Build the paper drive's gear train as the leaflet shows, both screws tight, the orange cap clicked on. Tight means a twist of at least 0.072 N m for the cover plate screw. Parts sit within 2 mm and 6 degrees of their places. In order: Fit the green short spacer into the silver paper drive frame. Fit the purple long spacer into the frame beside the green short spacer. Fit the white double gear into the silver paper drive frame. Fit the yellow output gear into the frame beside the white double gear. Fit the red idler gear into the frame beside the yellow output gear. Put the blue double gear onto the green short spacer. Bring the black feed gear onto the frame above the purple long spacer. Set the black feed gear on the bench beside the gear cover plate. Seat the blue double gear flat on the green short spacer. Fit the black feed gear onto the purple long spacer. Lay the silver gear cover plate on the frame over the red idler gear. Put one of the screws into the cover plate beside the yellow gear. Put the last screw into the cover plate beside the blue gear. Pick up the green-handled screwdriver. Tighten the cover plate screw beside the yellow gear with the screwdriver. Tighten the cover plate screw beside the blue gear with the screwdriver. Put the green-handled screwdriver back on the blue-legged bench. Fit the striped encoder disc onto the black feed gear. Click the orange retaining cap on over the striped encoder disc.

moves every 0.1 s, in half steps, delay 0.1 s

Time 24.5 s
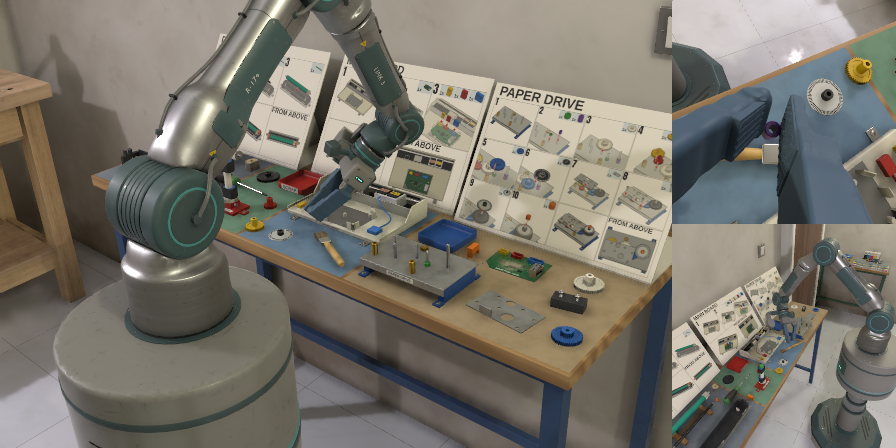C527 R478665584430571495489496599012e484544544

R585482437498482500500
R584482436498482500500
R583482438500482500500
R584482439501482498500
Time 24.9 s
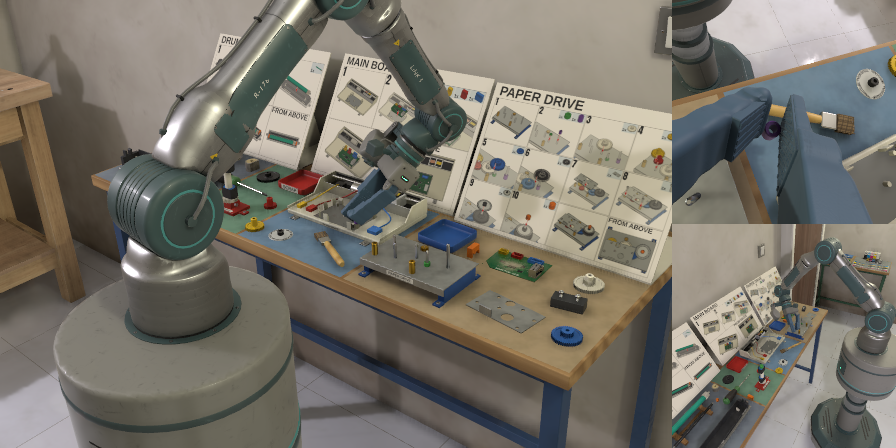C527 R494662572430571487478496598012e492546538

R585482437499482497500
R584482439498484499500
R584484438498484499500
R582484439498482499500
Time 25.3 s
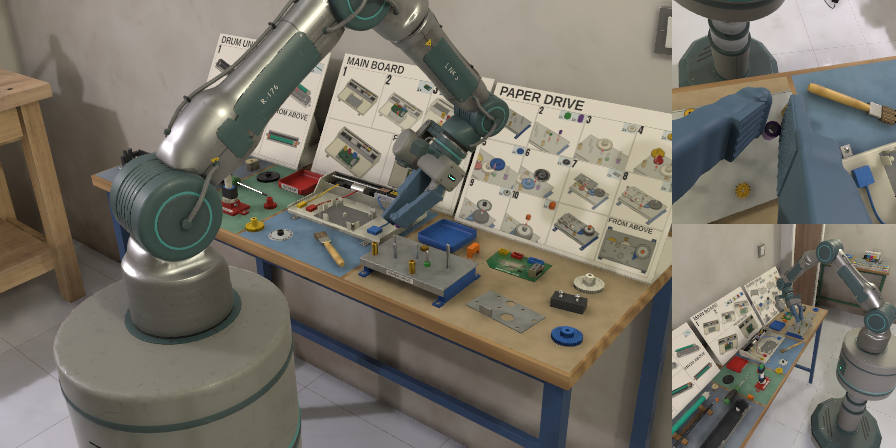C527 R515657557433571478465496594012e499549532

R575488446500482500500
R562496455500486500500
R538512471498492499500
R515522485
